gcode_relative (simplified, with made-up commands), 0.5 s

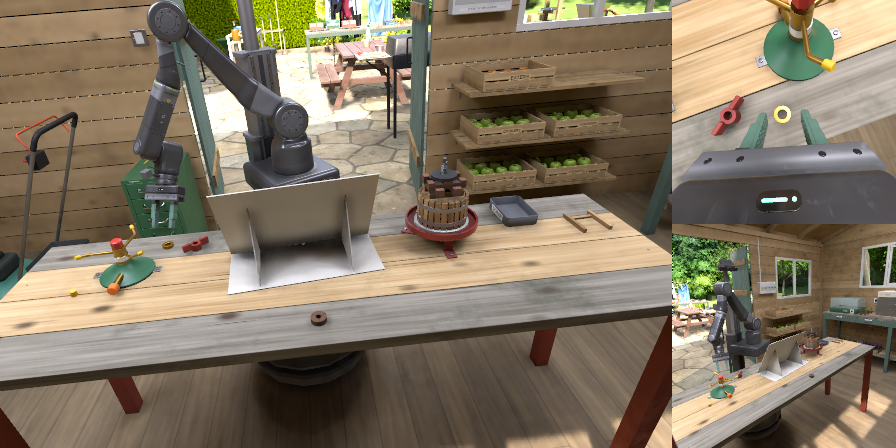R 71 -467 72, 40 -36 -84, -67 -74 0, 48. Base. Camera 1309 -538 663, -76 42 -50, 52 85 -7

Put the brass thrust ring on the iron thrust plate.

G91 G1 X2.3 Y2.0 Z-0.3
